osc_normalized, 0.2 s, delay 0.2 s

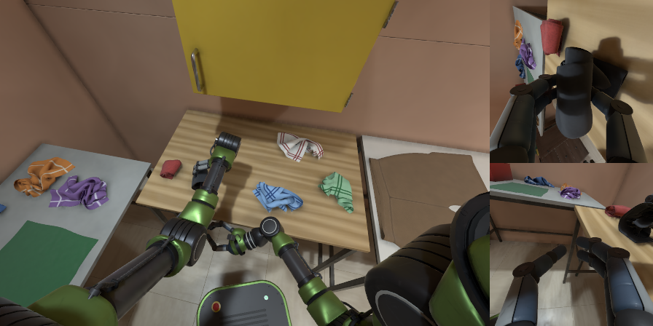R 367 79 800, 48 85 -21, 87 -42 26, 14, tips 0 -16 145, 12 15 147, -12 15 147. L 604 104 843, 10 78 -61, -8 -61 -79, 21, tips 0 19 145, 12 -18 147, -12 -19 147. Base. Head -9 54. Camera 105 -12 1595, 57 -9 -82, -15 -99 0

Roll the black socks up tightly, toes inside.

[0.000, 0.000, 0.000, 0.000, 0.000, 0.000, 0.78, 0.000, 0.000, 0.000, 0.000, 0.000, 0.000, 0.000, 0.000, 0.000, 0.025, 0.057, -0.025, 0.000, 0.002, -0.021, 0.71, 0.000, 0.000, 0.000, 0.000, 0.000, 0.000, 0.000, 0.000, 0.000, 0.000, 0.000, 0.000, 0.000, 0.000]
